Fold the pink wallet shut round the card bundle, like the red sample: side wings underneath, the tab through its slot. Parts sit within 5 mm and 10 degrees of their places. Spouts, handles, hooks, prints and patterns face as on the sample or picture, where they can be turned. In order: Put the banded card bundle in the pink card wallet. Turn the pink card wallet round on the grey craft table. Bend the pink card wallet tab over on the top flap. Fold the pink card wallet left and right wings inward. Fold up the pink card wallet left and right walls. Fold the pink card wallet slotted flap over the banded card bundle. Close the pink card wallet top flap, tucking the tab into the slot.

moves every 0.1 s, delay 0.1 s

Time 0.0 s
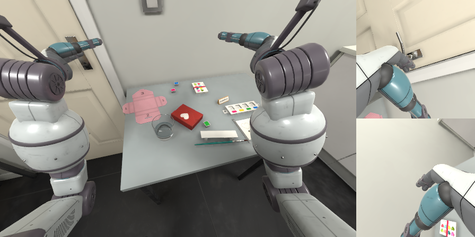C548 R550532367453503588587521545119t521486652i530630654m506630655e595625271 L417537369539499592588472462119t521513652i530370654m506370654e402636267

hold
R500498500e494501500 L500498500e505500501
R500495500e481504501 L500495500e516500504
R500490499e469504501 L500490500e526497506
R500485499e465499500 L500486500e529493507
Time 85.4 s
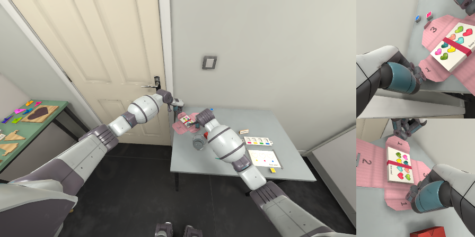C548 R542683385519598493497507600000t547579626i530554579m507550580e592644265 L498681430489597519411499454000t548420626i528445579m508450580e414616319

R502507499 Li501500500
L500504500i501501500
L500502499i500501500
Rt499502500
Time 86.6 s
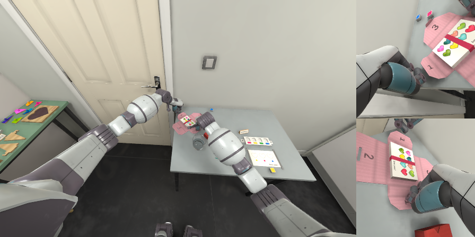C548 R543687384519598494496507600000t547579626i530553579m507550580e592645263 L496678431489597520411499454000t547423628i530447579m508450580e412615319

L510503485495513497500i500501500
Rt498503500 L512506485494515496500
L511510487495512497500
L508515490
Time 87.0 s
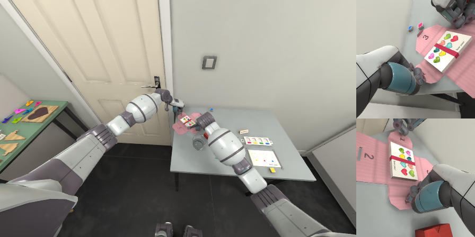C548 R543687384519598494496506600000t547579626i530553579m507550580e592645263 L500678424494599516405499468000t547422628i530447579m508450580e412615320

Ri500500501 L505518492
L503514495
L502507497
Ri500499500 L504503497
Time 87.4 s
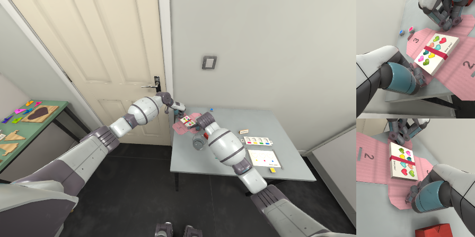C548 R542687384518598494496506600000t546580626i530554579m507550580e592645263 L502684421496599514404500473000t547422628i530447579m508450580e414617319

L505502496
Ri500499500 L505501496
Ri500500501 L504501497
Ri500500501
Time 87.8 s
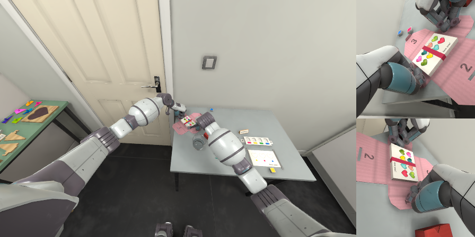C548 R542687384519598495496506600000t546580626i530554579m507550580e592645263 L504685419496599513404500473000t547422628i530447579m508450580e414618318

Ri499500500
Ri500500499 L500500500
hold
R501503500 L500500501
R501497501t499502499i500499501 L501500504
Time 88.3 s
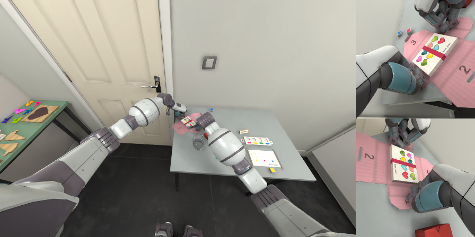C548 R542687384519598495496506600000t546580626i529555579m507550580e592645263 L504684419496599514404500473000t547422628i530447579m508450580e414618318

R502491502 L503500508
R503488500t499502499 L505500510
R503489497t500499499i500500499 L506500510
R504494493e508498498 L506501508
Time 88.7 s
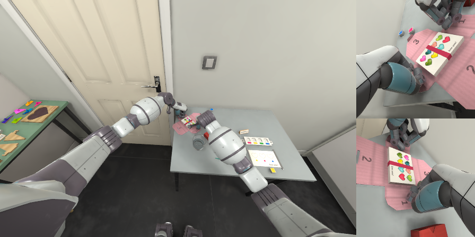C548 R543683384519598494496507600000t546579627i529555579m507550580e592645264 L506684422497599513404500473000t547422628i530447579m508450580e416617319

R504497492t500499499 L506501508
R504499492i500499501 L503500508
R503500492500501500500 L500500508
R503502491500503500500t500501500i500499501 L496501508
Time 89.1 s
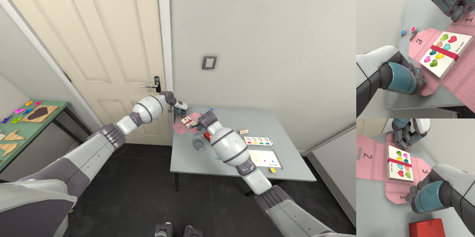C548 R545682381519598494497507600000t547578626i529555579m507550580e595644262 L507684425496599513404500473000t547422628i530447579m508450580e420616321

R503503490500504500500 L494502507
R503503491500504500500 L493501507
R503502493500504500500i500499500 L493500507
R502502494500504500500 L495500506
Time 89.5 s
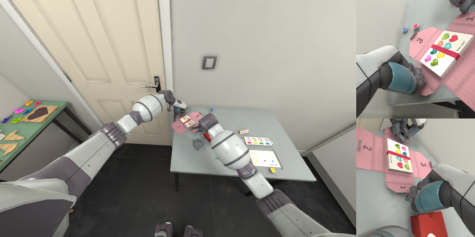C548 R546683377519598493502506600000t547578627i529554579m507550580e596645259 L505684428496599513404500473000t547422628i530447579m508450580e422615322

R501502496t499502499i501498500 L496501504
L498501502
hold
hold
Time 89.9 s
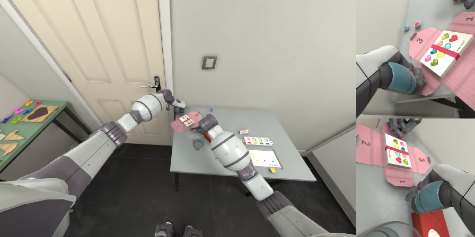C548 R546683376519598493504506600000t547578627i530553579m507550580e595646257 L504684429496599513404500473000t547422628i530447579m508450580e422614323

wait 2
R500501499
R499500498
hold
R500499499
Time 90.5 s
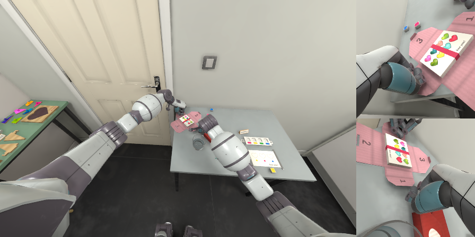C548 R546683376519598493504506600000t547578627i530553579m507550580e595646257 L504684429496599513404500473000t547422628i530447579m508450580e422614323

hold
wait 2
R499502500 L500501500
R499503500 L500503499
R499504500 L500505498
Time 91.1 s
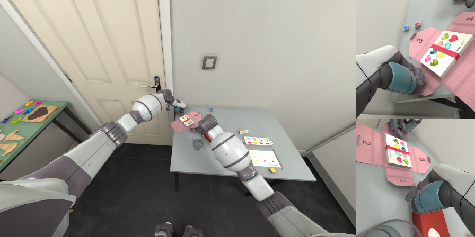C548 R546683376519598493504506600000t547578627i530553579m507550580e595646257 L504684429496599513404500473000t547422628i530447579m508450580e422614323

R499504501 L500506497
R498503502 L500507497t499497499
R498501502 L499507498
R498499503 L499507499
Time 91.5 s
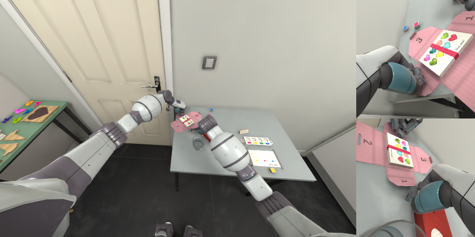C548 R546685376519598493504507600000t547578627i530553579m507550580e595646257 L504685429497599513404501473000t547421626i530447579m508450580e422615323

R498499504 L500507499500501501500
R498497505 L500506499t499498500
R498495504
R498494505t499503498
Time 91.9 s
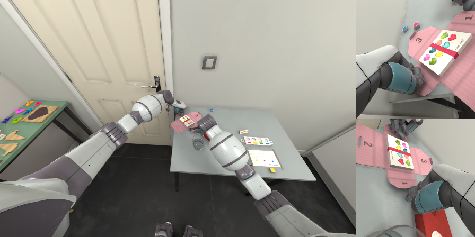C548 R545684377519598493504507600000t547577627i530553579m507550580e594646259 L504685429497599513403501474000t547421625i530447579m508450580e423615323

R497493506t499504498 Li500500501
R496493507 Lt499498501
R495494508t499505497
R495496509t499505497
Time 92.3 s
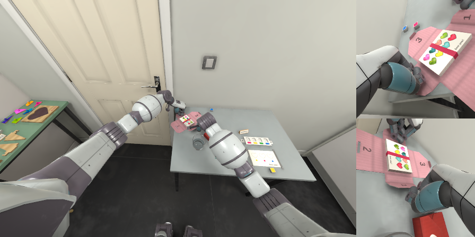C548 R544681379518598493504506600000t547578628i530553579m507550580e593646261 L504685429497599513403501474000t547420625i530446579m508450580e423615323

R494497510t499506497
R494498511 Li500501500
R494501510t498506496 Lt499499502
R498509504
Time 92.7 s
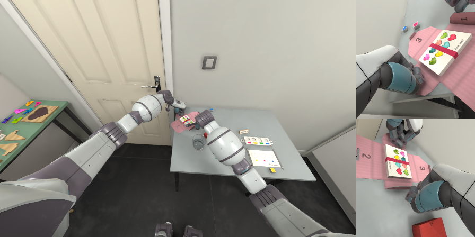C548 R541680382518598493504506600000t547579628i530553579m507550580e590645264 L504685429497599513403501474000t547420625i530446579m508450580e422615323

R503518497
R505519495t498506495 Li500500501
R504514497
R501507499t498504497 Li499500500
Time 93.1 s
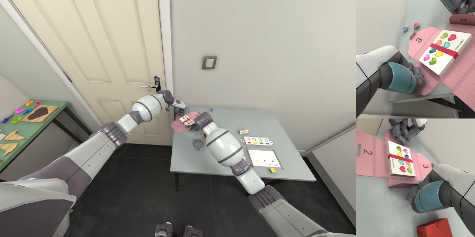C548 R542685382519598493504507600000t547579627i530553579m507550580e590646263 L504685429498599513403501474000t547420626i530446579m508450580e422615323

Rt499501499i500499501
Rt500500499
hold
Rt499502499
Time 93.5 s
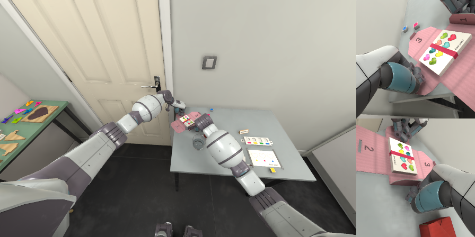C548 R542687381519598493504506600000t547578627i530553579m507550580e590647262 L504685429497599513403501474000t546420626i529445579m508450580e422615323

Rt499502499
Ri500499501
R501501502
Rt498503499i500498501 Lt499500502
Rt498504499
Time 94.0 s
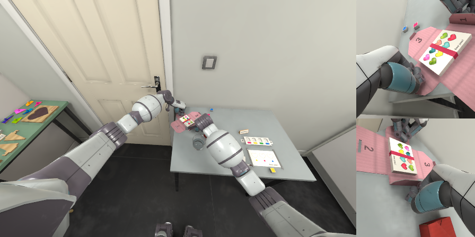C548 R542687381519598493504506600000t547578627i530552580m507550580e590647262 L504685429497599513403501474000t546420626i529445579m508450580e422615323

hold
Rt498504498
Ri499500500 Li501500500
Rt498505497
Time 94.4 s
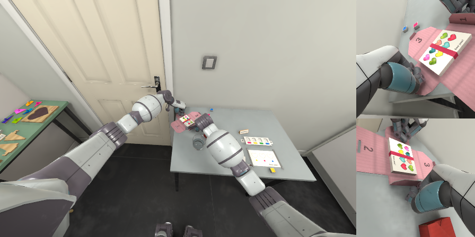C548 R542687381518598493504506600000t547578628i530552580m507550580e590647262 L504685429497599513403501474000t546420626i529445579m508450580e422615323

Rt498505496 L500502499i499500500e496497500
Rt498505496 L499493497i499501501
Rt498505496i501499500 L497485500
R500500501t498505497i501500500 L494481507t500500499i500501500
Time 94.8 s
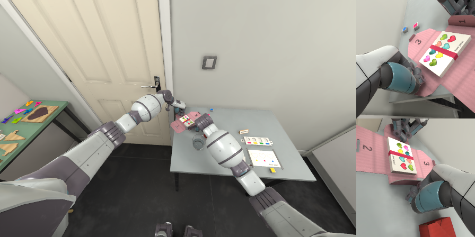C548 R542687381518598493504506600000t547579626i529552580m507550580e590647261 L503683428497599513403500474000t546421628i529445580m508450580e421614323

L490484513501498501500t501500498
Rt499502499 L488492515503496502500
Rt500501499i500500501 L487498515504495503500t500500498
Rt500500499 L487499515505494503500
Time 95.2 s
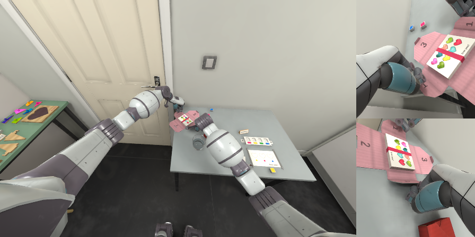C548 R542687382519598493504506600000t547579627i530553579m507550580e590646262 L499678433494599516404499471000t547422627i529445579m508450580e419611324

L489501514505495503500t500499499
L492508510i500501500
L495510507
hold
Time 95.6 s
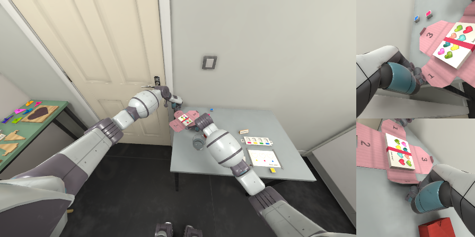C548 R542687382519598493504506600000t547578627i530553579m507550580e590647262 L495679438490597520406498466000t547422627i529446579m508450580e419610325

R500501500 Lt499498499i500501500
Rt499502499 Li501502500
Ri500499500
hold
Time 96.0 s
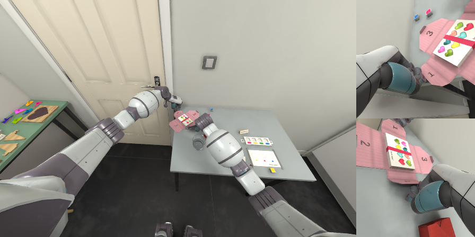C548 R542687382519598493504506600000t547578626i530553579m507550580e590647262 L495680439490597520406498466000t547422627i529447579m508450580e419610325

hold
L500502500
hold
L500502499
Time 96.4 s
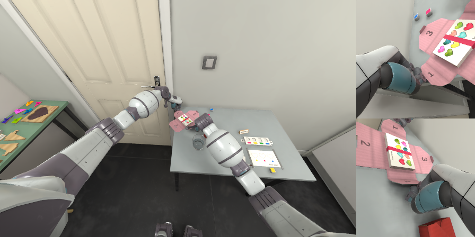C548 R542687382519598493504506600000t547578627i530553579m507550580e590647262 L495680439490597520406498466000t547422627i530447579m508450580e419611325

hold
hold
hold
L493503501
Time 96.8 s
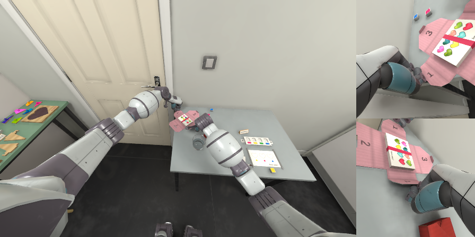C548 R542687382519598493504506600000t547578627i530553579m507550580e590647262 L495680439490597520406498466000t547422627i530447579m508450580e419611325

L487505502
L488505501
Rt499502499
Rt499503499 L501500498
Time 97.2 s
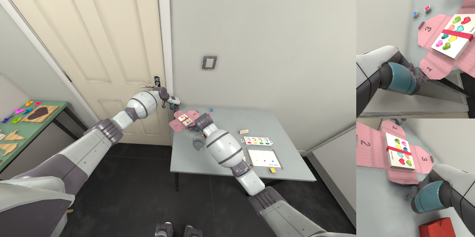C548 R542687382519598493504506600000t547578627i530553579m507550580e590647262 L491681439490597520406498466000t547422627i530447579m508450580e418611324

L503499497
Rt498504499 L505495494
L505492493
L505492492
